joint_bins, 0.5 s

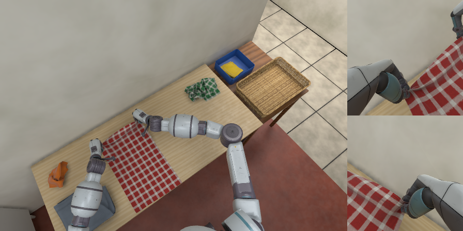R joints 115 36 -90 84 42 -44 60, 984 -98 134, 32 13 -94, 93 14 33, 0, tips 21 51 153, 31 64 155, 6 59 153. L joints 106 45 -76 90 39 -49 50, 960 206 130, 33 -4 -94, -93 13 -34, 0, tips 21 -48 154, 29 -66 155, 9 -59 154. Torso joints 375. Base. Camera 293 4 1500, 38 -21 -90, -56 -83 -4

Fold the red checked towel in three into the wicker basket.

116 106 125 83 122 149 119 0 128 128 128 128 128 128 128 128 128 122 108 122 85 127 154 119 0 128 128 128 128 128 128 128 128 128 129 128 128 128
